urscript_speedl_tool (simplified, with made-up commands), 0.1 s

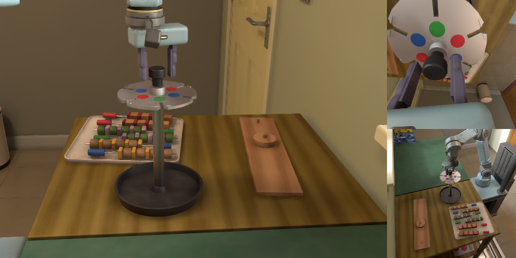R -84 236 758, 0 100 0, -90 0 -44, 46. Base. Camera 510, 1 42 91, 100 -2 0

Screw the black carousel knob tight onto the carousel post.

speedl(in_tool([0.040, -0.005, 0.002, -0.03, -0.02, -1.86]), a=5)
rq_move(94)
set_base([0.000, 0.000, 0.00])
